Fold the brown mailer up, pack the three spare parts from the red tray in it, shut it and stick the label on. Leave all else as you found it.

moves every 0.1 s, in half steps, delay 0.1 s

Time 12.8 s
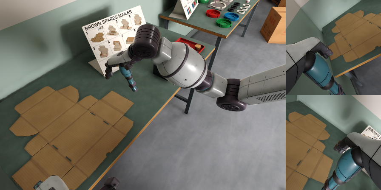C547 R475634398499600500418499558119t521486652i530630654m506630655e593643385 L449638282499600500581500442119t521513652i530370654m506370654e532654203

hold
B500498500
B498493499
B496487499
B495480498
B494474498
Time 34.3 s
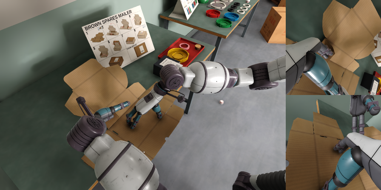C547 R502681380497600500407497463119t521486651i530630654m506632654e636643414 L471654375564530571562425476119t521514652i530370654m506370654e542653264

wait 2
Rm499498501
hold
Rm499497502
hold
Rt500501500
hold
Rm499497501 Li500500499
Rt500499500
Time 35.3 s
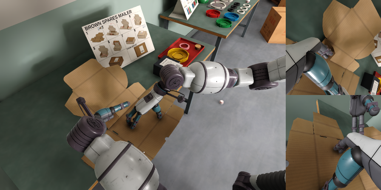C547 R502681380497600500407497463119t522487651i530630654m506631655e636643414 L471654375564530571562425476119t521514652i530371654m506370654e542653264

hold
Rm499496501 Li500501500
Li500503501
Li500505502
Rm500496502 Li500506502
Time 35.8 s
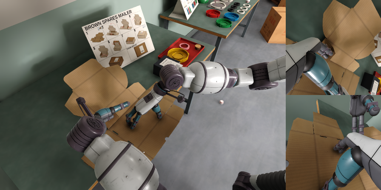C547 R502681379497600500407497463119t521486651i530630654m505631654e636643414 L471654375564530571562425476119t521514652i530372653m506370654e542653264

Rt500501500 Li500507502
Li500502501
Li500494499
hold
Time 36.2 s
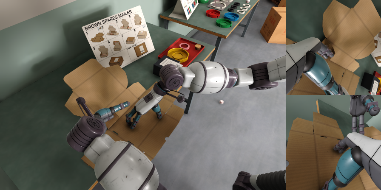C547 R502681380497600500407497463119t522486651i530630654m506631654e636643414 L471654375564530571562425476119t521514652i530379656m506370654e542653264

Li500494498m500499500
Rt500501500m499495502 Li500497499
Rt500503500 Li500497499
Rt501505501
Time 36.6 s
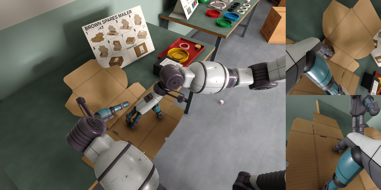C547 R502681380497600500407497463119t522487651i530630654m506631654e636643414 L471654375564530571562425476119t521514652i530371654m506370654e542653264

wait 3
Rm500494502
hold
Rt500501500
hold
Rm500494503
hold
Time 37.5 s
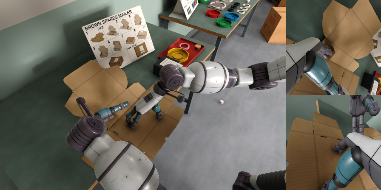C547 R502681380497600500407497463119t522491652i530630654m506631654e636643414 L471654375564530571562425476119t521514652i530370653m506369654e542653264

R517504499502502492500 L497496495499504502500t500497501i500503501m500503500
R542472493501504498500t500498501 L497482482503514511500t500494501i500507501m500507500
R571448483498508508500t499496500m500493501 L500470475507524519500t500491501i500510501m500510500
R593442473495512522500t499496500m500500499 L505472478507530523500i500506500m500505500
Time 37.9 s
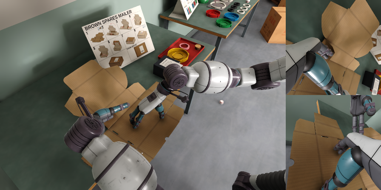C547 R507678379496600500407496464118t522489653i530630654m506626657e640644414 L470653373566532568564428472115t522509653i530375655m506374654e541652263

R608466465495514530500m500504498 L511484487508532521500t500495500i500505500m500505500
R612486466493514534500m500505498 L511494493508532521500t500496501m500502500
R603498468493514534500e667496470 L509496499508530521500t500488501i500508501m500505500
R596510470492514531500t500499500e660488461 L508498501506528521500t500499500i500501500m500502500
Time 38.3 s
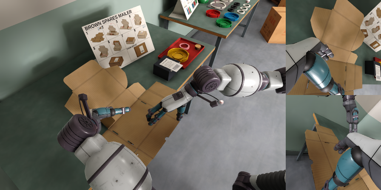C547 R526670373475597497407475474119t521487652i530630654m506629655e668646411 L473649370574540554566441454101t522502654i530382655m506380654e536649259

R589516472492514531500 L508500501505526518500i500499500
R587526471494514532500 L509500499507526519500
R584532472495514530500 L511500499507526519500
R584546474494514532500e629474411 L512500502507526519500
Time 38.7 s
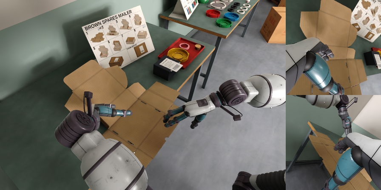C547 R543673367454589495412454485119t521486652i530630654m506630655e698644401 L475649369577549542564452439099t522501653i530382655m506382654e532647259

R585562477493516536500e622468402 L511500504506528521500
R576586480494514532500e595480392 L511502504507530523500
R553604485496510524500 L511502504507532523500
R525598495499506516500 L511502504508532521500
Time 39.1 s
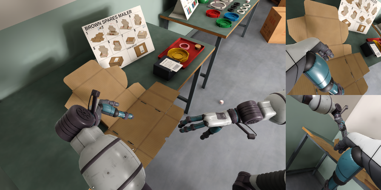C547 R557685364436577496424436495119t521486652i530630654m506630655e722639382 L477649369575559529557465425099t522502653i530382655m506382654e529645258

R505574504499504508500 L513504506508532521500
R496552507499502504500 L513506506507530523500
R494544506 L515506507507530523500
R495534503 L513504506507530523500
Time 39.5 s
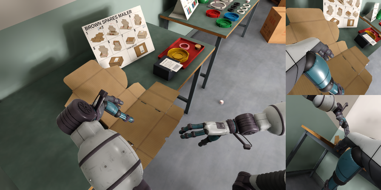C547 R558699364431572497428431497119t521486652i530630654m506630655e722642372 L479650370570570516543477413099t522502653i530382655m506382654e525643259

R497518501500500500500 L515506505506532521500
L515506505506532521500
L515506507508532521500
L515508507507530523500
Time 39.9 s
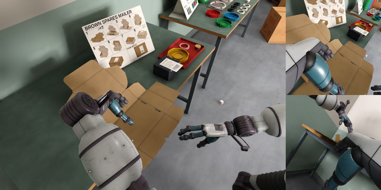C547 R557703364431572497428431497119t521486652i530630654m506630655e720643372 L482652371560580505526486404099t522502653i530382655m506382654e522641260

L515510507507530523500
L515510507507530523500
L514510509507532523500
L514512509507532523500
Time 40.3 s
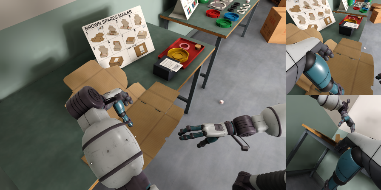C547 R557703364431572497428431497119t521486652i530630654m506630655e720643372 L484654372546589497506494400099t522502653i530382655m506382654e520639260

L514514509508530521500
L514516509508530521500
L512518508507530523500
L512522510507532523500
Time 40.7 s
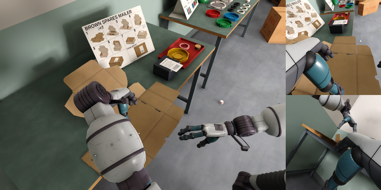C547 R557703364431572497428431497119t521486652i530630654m506630655e720643372 L486657373530595494485498401099t522502653i530382655m506382654e519638261

L510526509507532523500
L508534513508532521500
L503544516508530521500
L496564520507526519500e510508514
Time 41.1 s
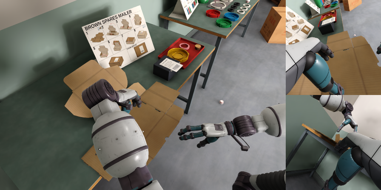C547 R557703364431572497428431497119t521486652i530630654m506630655e720643372 L487663376513599493463499407099t522502653i530382655m506382654e518637261

L484584522506518514500
L483586520503510509500
L488562511501504504500
L497538503
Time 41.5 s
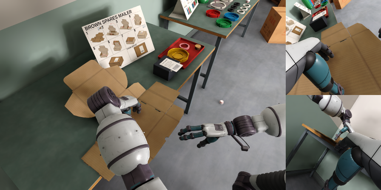C547 R557703364431572497428431497119t521486652i530630654m506630655e720643372 L484679380504600495453498412099t522502653i530382655m506382654e520639265

L501530498
L501528498
L501526498
Lm500498502
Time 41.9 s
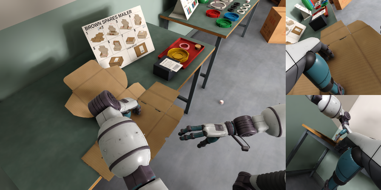C547 R558703364431572497428431497119t521486652i530630654m506630655e720643372 L484681380503600498453500412099t522502653i530382655m506383653e521640265

L499524496
Lm499497503
Lm499496503
hold
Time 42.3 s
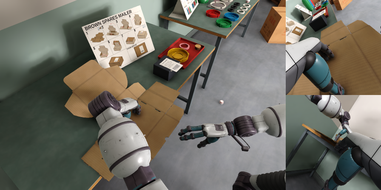C547 R558703364431572497428431497119t521486652i530630654m506630655e720643372 L484681380503600499453501412099t522502653i530382655m506384653e521640265

Lt499501500m499496503
R494498504 Lm499495503
hold
hold
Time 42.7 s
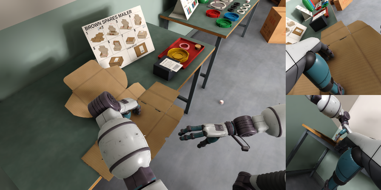C547 R558703364431572497428431497119t521486652i530630654m506630655e720643372 L484681380503600500453501412099t521502653i530382655m506383654e521640264

hold
R471522520 Lm499494503
R442542538 Lm499494502
R423556551
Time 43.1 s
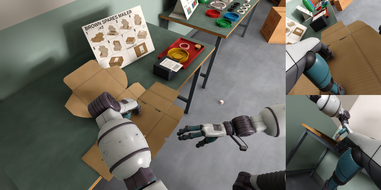C547 R555705366430572497428430497119t521486652i530630654m506630655e718644372 L484681380503600500453502412100t521503653i530382655m506383655e521640264

R431548545
R468504521 Lm499494502
R506452496
R521416488501500496500 Lt500499500
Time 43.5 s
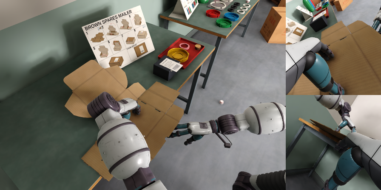C547 R545710372431572497428431497119t521486652i530630654m506630655e705650378 L484681380504600500453502412100t521503653i530382655m507383655e521640264

R509400492501502492500 Lm498493501
R495398503500504485500 L502526501m498493501
R485402508498506479500m500503499
R474408517501510471500m500504499 L502526501
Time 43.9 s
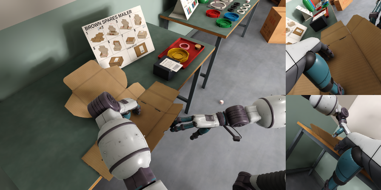C547 R547691371436577499423436498119t521486652i530630654m506627655e713645380 L484681380503600500453502412100t521502653i530382655m506382655e521640264

R464414522500514468500m500505499
R454428527498516468500m499506498e428528521
R451444528497516470500m499507498e414532521
R454460525498514474500
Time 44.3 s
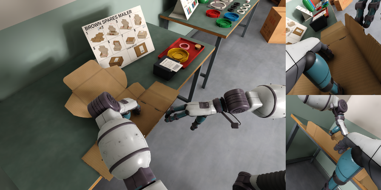C547 R541676375454589503411454506119t521486652i530630654m507628655e705648385 L484681380503600500453502412100t521502653i530382655m505382655e521640264

R462474519497510476500m499505499 Lm499494501
R469484517497508478500
R469486519497510478500
R462490521497512476500 Lm500494501
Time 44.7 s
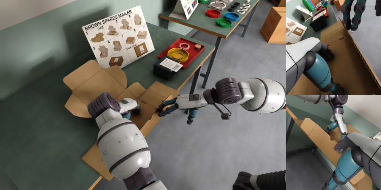C547 R536671378469595504406469513119t521486652i530630654m507630654e689653388 L484681380503600500453502412100t521502653i530382655m505381654e521640264

R453492523496514473500m498504500
R450498526493514468500
R459502523493510470500
R499506510497504489500 Lt500501500
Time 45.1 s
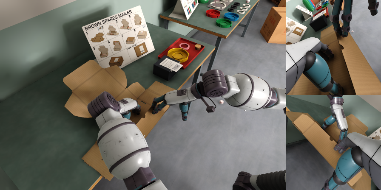C547 R528670382488599502403488522119t521486652i530630654m506631654e671657388 L484681380503600500453501412100t521502653i530382655m505381654e521640264

R545512498503500511500 Lm500495502
R580524494507498525500
R587530503507496530500
R583540531505492525500m499500500
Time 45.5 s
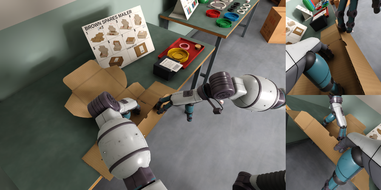C547 R537672381480598504404480521119t521486652i530630654m505634654e679656387 L484681380503600500453501412100t522502653i530382655m505381654e521640264

R576546564503490518500
R569540592501490509500m500499500
R557526596501490503500m500498500e573414599 Lm500496502
R518502575500486500500e521428612
